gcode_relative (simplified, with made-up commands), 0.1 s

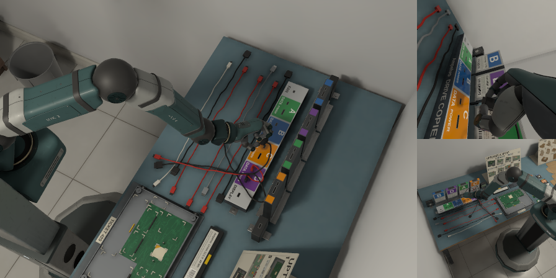R 418 -578 88, -4 -54 -84, 82 -49 28, 9, tips 18 31 106, 17 65 109, 6 45 63. Base. Camera -211 -755 1431, 39 23 -89, 38 -92 -7

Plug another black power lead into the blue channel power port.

G91 G1 X1.3 Y0.6 Z2.0 A2.7 B-2.1 C-2.2 S0.0
